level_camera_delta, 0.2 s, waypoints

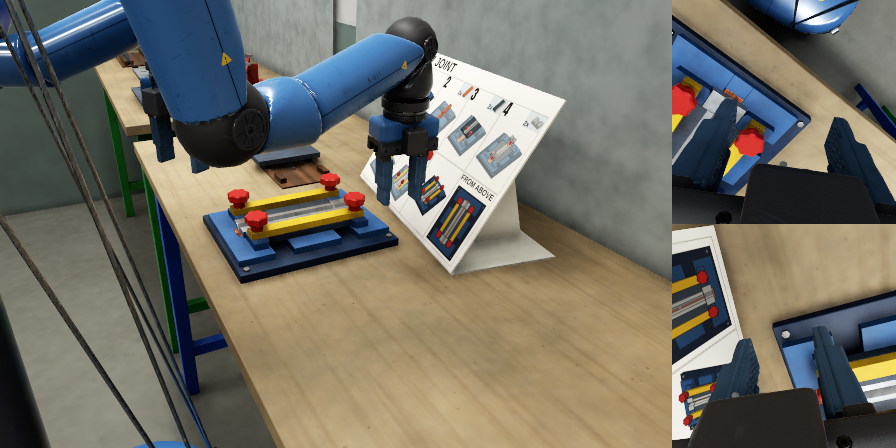R 102 343 779, 0 100 0, -93 0 -35, 44. L -238 295 801, 0 100 0, -81 0 58, 70. Base. Camera 1303, 0 45 89, 100 -1 0

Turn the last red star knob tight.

R486500519500488500506 L500500500500500500500 B500500500
